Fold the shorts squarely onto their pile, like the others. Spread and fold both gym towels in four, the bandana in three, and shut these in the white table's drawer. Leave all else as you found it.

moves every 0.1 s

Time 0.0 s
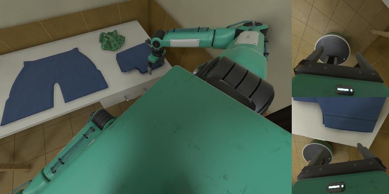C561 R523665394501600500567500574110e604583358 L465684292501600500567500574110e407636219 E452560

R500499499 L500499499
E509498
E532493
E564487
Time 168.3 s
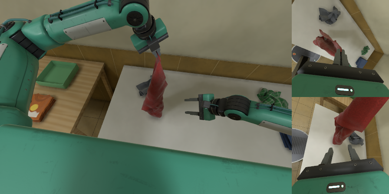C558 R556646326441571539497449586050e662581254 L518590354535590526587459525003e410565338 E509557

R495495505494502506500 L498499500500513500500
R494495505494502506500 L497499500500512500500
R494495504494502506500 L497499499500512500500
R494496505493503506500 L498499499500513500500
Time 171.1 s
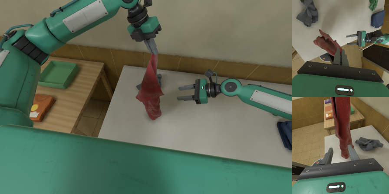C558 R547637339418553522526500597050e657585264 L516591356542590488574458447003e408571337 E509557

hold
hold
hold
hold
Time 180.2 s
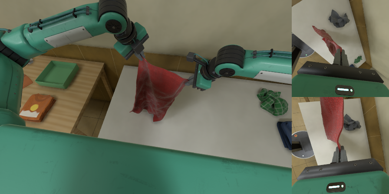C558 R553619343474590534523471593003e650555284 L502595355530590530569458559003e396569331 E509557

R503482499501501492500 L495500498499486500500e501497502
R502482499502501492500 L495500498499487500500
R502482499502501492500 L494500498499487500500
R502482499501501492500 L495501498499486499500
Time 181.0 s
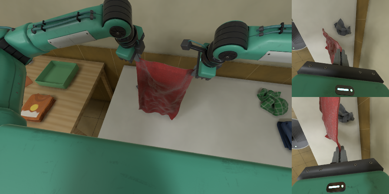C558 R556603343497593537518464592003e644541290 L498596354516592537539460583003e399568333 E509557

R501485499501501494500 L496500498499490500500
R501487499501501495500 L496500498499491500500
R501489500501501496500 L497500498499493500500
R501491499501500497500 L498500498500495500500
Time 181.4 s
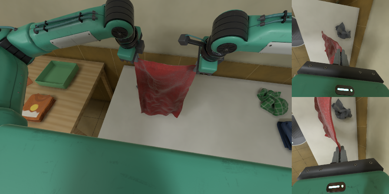C558 R556598343504592538516461591003e641536292 L496596354511592537527461588003e400568334 E509557

R500494499501500498500 L499500499500497500500
R500496499 L499499499500498500500
hold
L500499498
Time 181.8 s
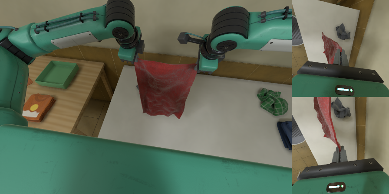C558 R557596343506592539515461591003e641535292 L496596354510592537524461589003e400568334 E509557

R499499498
hold
hold
hold
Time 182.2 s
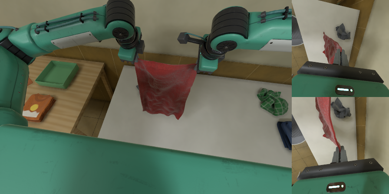C558 R556596343506592539515461591003e641535292 L496596354510592537525461589003e400568334 E509557

hold
hold
hold
hold
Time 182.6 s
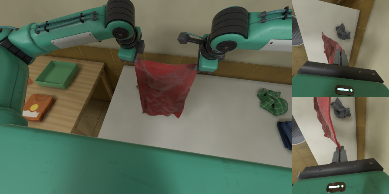C558 R556596343506592539515461591003e641535292 L496596354510592537525461589003e400568334 E509557

hold
hold
hold
hold
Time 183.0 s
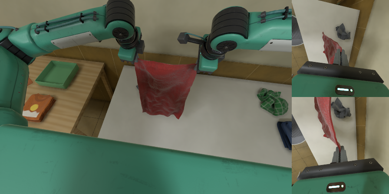C558 R556596343506592539515461591003e641535292 L496596354510592537525461589003e400568334 E509557

hold
hold
hold
hold
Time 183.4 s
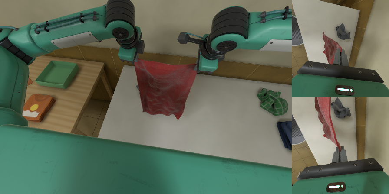C558 R556596343506592539515461591003e641535292 L496596354510592537525461589003e400568334 E509557

hold
hold
hold
hold
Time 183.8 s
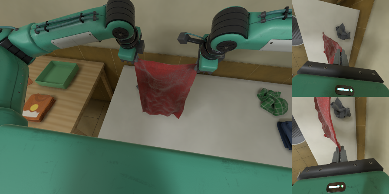C558 R556596343506592539515461591003e641535292 L496596354510592537525461589003e400568334 E509557

hold
hold
hold
hold
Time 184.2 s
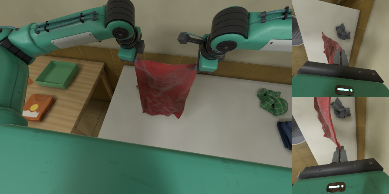C558 R556596343506592539515461591003e641535292 L496596354510592537525461589003e400568334 E509557

hold
hold
hold
hold
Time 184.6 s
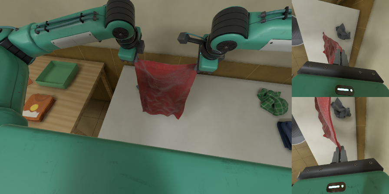C558 R556596343506592539515461591003e641535292 L496596354510592537525461589003e400568334 E509557

hold
hold
B495496500
B488489500
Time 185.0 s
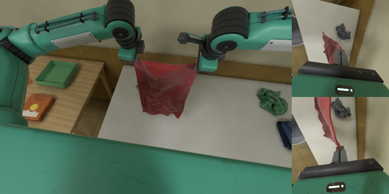C558 R557596343506592539515461591003e641535291 L496597353510592537525462589003e401568333 E509557

B480482499
B473475499
B467469499
B461464499
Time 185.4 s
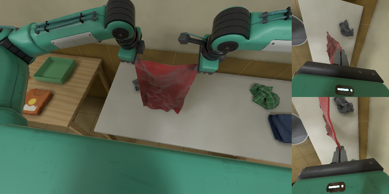C558 R557596342506592539515460591003e640535293 L496596353510592537525461589003e399568336 E509557

B457461498
B454458498
B452456498
B451455498
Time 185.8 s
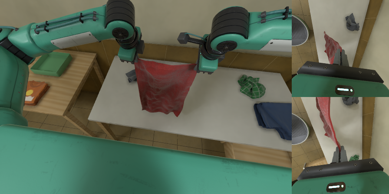C558 R556596343506592539515461591003e639535295 L496596353510592537525461589003e399568336 E509557

B452456498
B454457498
B456460498
B461465498
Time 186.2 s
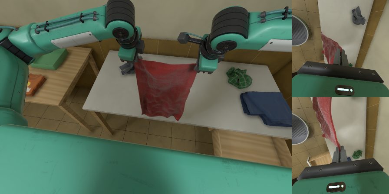C558 R556596344506592539515460591003e638535295 L496596354510592538525461589003e398568337 E508557

B466469499
R497499501500500499500 B473475499
B480481499
B488489499
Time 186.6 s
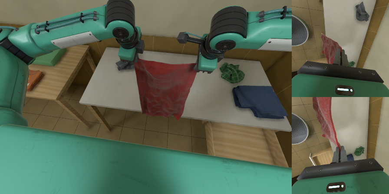C558 R556596344506592539515460591003e639535295 L496596355510592538525461589003e399568336 E508557

hold
hold
hold
hold
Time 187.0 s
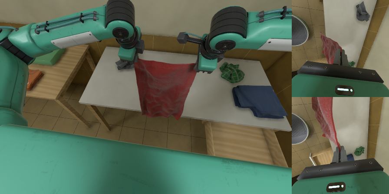C558 R557596343507592539515461591003e641535292 L496597354510592537524462589003e401568333 E509557

R501498495
hold
hold
hold
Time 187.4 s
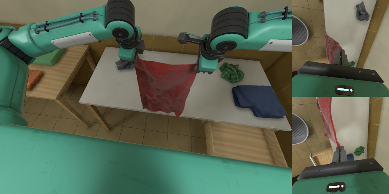C558 R556596343506592539515460591003e640535293 L496596354510592538525461589003e400568334 E509557

hold
hold
hold
E493495
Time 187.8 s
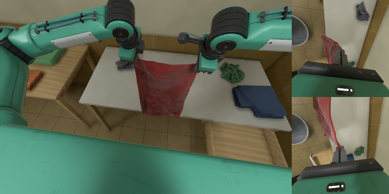C558 R556596343507592539515461591003e640535292 L496596354510592537525461589003e400568333 E508557

E477485
E464476
E466477
hold
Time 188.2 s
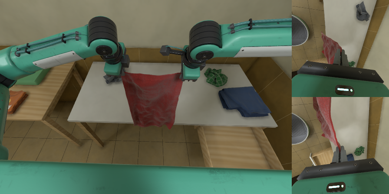C553 R542598348501592539503461592003e631537308 L480598350505592538513461591003e388569318 E501552

hold
hold
hold
hold
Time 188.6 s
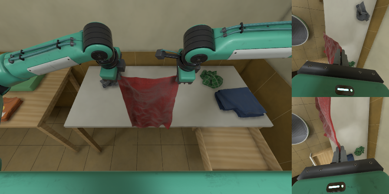C552 R539598348501592539501461592003e630537310 L478598350504592538511461592003e386570316 E500552

hold
hold
hold
R500500499 L500500498
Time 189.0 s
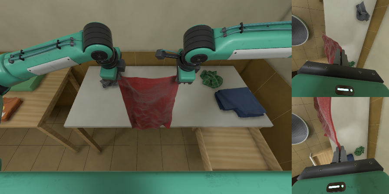C552 R539598348501592539501461592003e630537310 L478598350504592538511461592003e386570316 E500552

R500504498e500506501 L500503498e500505500
R500508498e500511501 L500508499e500510500
R500512499e499515500 L500513499e500515500
R500516499e499518500 L500517499e500519500
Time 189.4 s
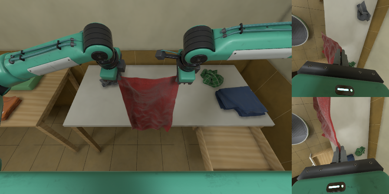C552 R539598348501592539502461592003e630536311 L478598350504592538511461592003e386569316 E500551

R500521499e499522501 L500521499e500522500
R500524499e499523502 L500523499e500523500
R500522498e499522501 L500522498e500522500
R500521498e499522501 L500521498e500522500
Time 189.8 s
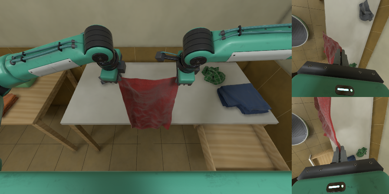C552 R539600348501592539501461592003e630537311 L478600350504592539511461592003e386569315 E500552

R500519498e499521501 L500519498e500521500
R500517499e499519501 L500517499e500519500
R500516499e499518501 L500516499e500518500
R500514499e499517501 L500515498e500517500
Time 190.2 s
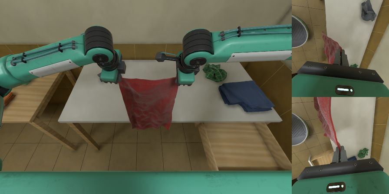C552 R539600348501592539501461592003e630537311 L478600350504592538511461592003e386570315 E500552

R500513499e499516500 L500513498e500515500
R500517499e499519500 L500516499e500518500
R499519498e499521501 L500518499e500520500
R499518498e499520501 L500518499e500520500
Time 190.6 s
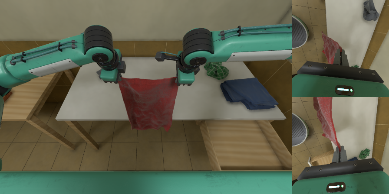C552 R539600348501592539501461592003e630537311 L478600350504592539511461592003e386570316 E500552

R500517499e500519500 L500518499e500519500
R500519499e500521500 L500519498e500521500
R500520499e500522501 L500520498e500522500
R500517499e500520501 L500518499e500520500
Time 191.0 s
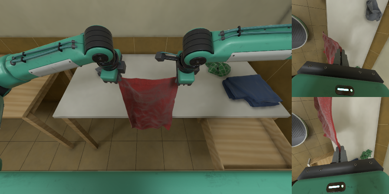C552 R539600348501592539501461592003e630537311 L478600350504592538511461592003e386570316 E500552

R500515499e500518500 L500516499e500518500
R500518498e499520500 L500517499e500519500
R500521498e499522501 L499520499e500522500
R500518499e499521501 L499519499e500521500
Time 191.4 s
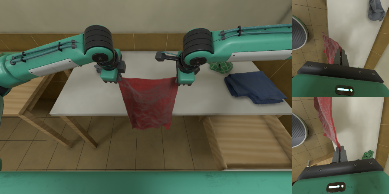C552 R539600348501592539501461592003e630537311 L478600350504592538511461592003e386570316 E500552

R500518499e499520501 L500519499e500520500
R500516499e499518500 L500516498e501518501
R500519498e499521500 L500519498e501520500
R500520499e499523501 L500520499e500522500
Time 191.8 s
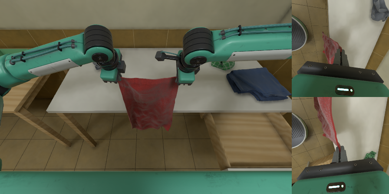C552 R539600348501592539501461592003e630536311 L478600350504592538511461592003e386569316 E500552

R500519499e499521501 L500519499e501521500
R500516499e499518500 L500516499e501519500
R500514498e499517500 L500514498e501517501
R500509499e500514500 L500509499e501513501
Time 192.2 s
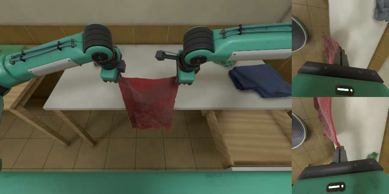C552 R539599348501592539501461592003e630537311 L478599350504592539511461592003e386570316 E500552

R500504499e499508500 L500504499e501507501
hold
hold
hold
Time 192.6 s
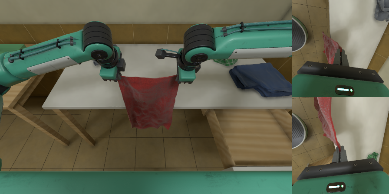C552 R539598349501592539501461592003e630537311 L478598350504592539511461592003e386569316 E500552

hold
hold
B503500500
B510500500
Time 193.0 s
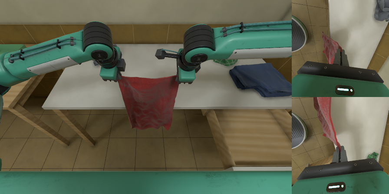C552 R539598349501592540501460592003e630537311 L478598350504592539511461591003e386570316 E500552

B519500499
B529499499
B537499499
B544499500
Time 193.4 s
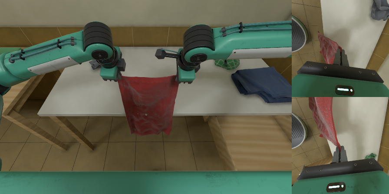C552 R539598349501592539501461592003e630537309 L478598351504592538511461592003e386570314 E500552

B549500499
B552499499
B554499499
B553499499
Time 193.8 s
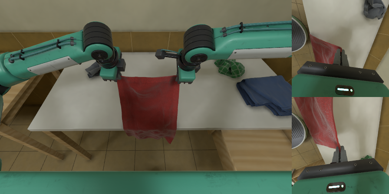C552 R539598349501592539501461592003e630537308 L478598350504592538511461592003e386570313 E500552

R500499499 B550500499
B546499499
B540499499
B532500499
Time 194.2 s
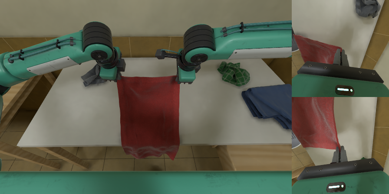C552 R539598348501592539501461592003e630537308 L478598349504592538511461592003e386569313 E500551

B524500500
B515500500
hold
hold
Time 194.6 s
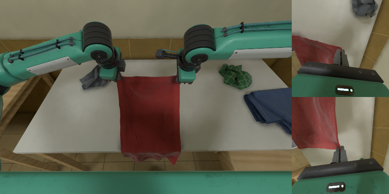C552 R539598348501592539501461592003e630537310 L478598349504592538511461592003e386569315 E500551

B500500500
hold
R499506506 L499506505
R498513511 L498513510500498500500
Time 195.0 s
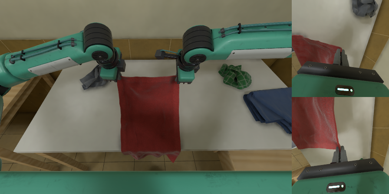C552 R539600350501592539501461592003e630537311 L478600351504592538511461592003e386570316 E500552

R498517513500499500500 L496517511
R498518514 L497518511500498500500
R498518514 L497517512500498500500
R498517515 L497517513501498499500
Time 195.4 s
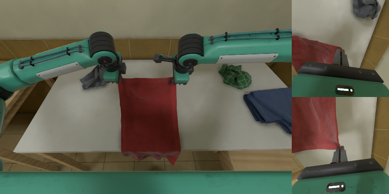C552 R538608357500592539501461592003e628542314 L476608357503592538508461592003e386574315 E500552

R499517515501499500500 L497517513501498499500
R499517515 L498517514500498500500
R499516515 L498517514500498500500
R499516515500499500500e493508506 L498516514501498500500e502505500
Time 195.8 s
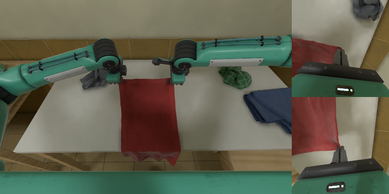C552 R538616364500592539500461592003e626547316 L475616363502592539505461592003e386579314 E500552

R498516515e493507506 L497516514500498500500
R498516515500500500500e493508506 L498516514
R499516516499500500500 L498517515499499500500
R500515517498500500500 L499516516499499500500
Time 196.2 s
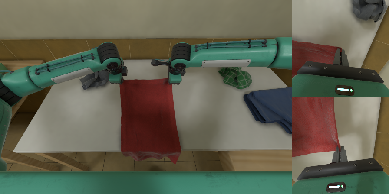C552 R537623371500593537499463593003e623550319 L474623370501593538503462593003e388581314 E500552

R500516517 L500515516498500500500
R500516516499500500500 L500515516
R500515516499500500500 L500515516499500500500
R500515516499500500500 L500515516498500500500
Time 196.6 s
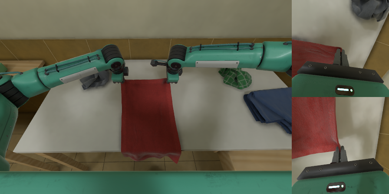C552 R537631379500594535499465594003e619554321 L474631378501594535504465594003e390584316 E500552

R500515517498500500500 L500515517e510503505
R500515517 L500515517498500500500
R500515517499500501500 L500514518
R500515517499499500500 L501515517498500500500
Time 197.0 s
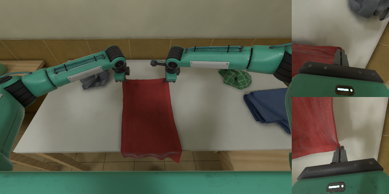C552 R537638387500595532499468595003e615559323 L475638386501595532504468595003e395586317 E500552

R500514517498499500500 L501514517
R500513518 L500514518499500500500
R500513518499500500500e485510507 L500514518498500500500
R500513518498500500500e483508507 L500513518498499500500e516503507
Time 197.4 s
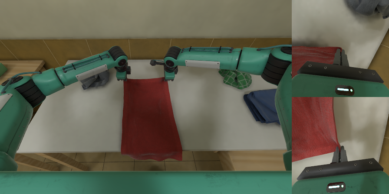C552 R537644395500596529499471596003e610563326 L475644394501596529504471596003e400588320 E500552

R500513518497500500500 L500513518498499500500e517501507
R500513517498500500500 L500512518498500500500
R500513518498500500500 L500513517497500500500
R500512518498500500500 L500512518497500500500
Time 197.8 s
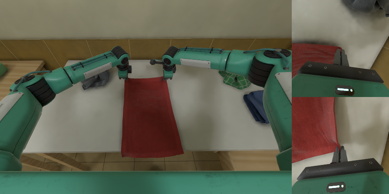C552 R537651404500597525499475597003e603568328 L475651403501597525503475597003e407590322 E500552

R499512518498500500500 L499512519498500500500
R500512519498500500500 L500512519498500500500
R500512519497500500500 L500511518497500500500
R500511519497500500500 L500511518497500500500
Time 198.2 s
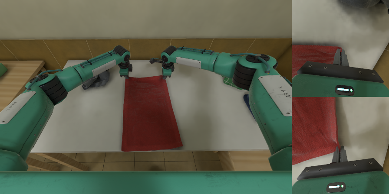C552 R537657412500598521499479598003e594574330 L474657412501598521504479598003e417591325 E500552

R500508514 L500508514
hold
hold
hold
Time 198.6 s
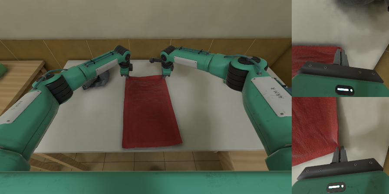C552 R537659415500598520499480598003e589576331 L474658414501598520504480598003e421591326 E500552

hold
hold
R500499499499500500500
hold
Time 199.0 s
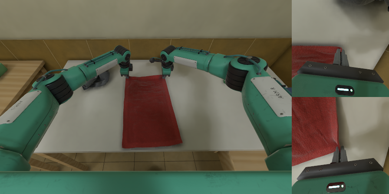C552 R537659415500598520499480598003e589576331 L474659414501598520504480598003e421591326 E500552

hold
R501497497 L500497498
R501488493501500500500 L500488493500499500500
R501478488e514485498 L500478487501498500500
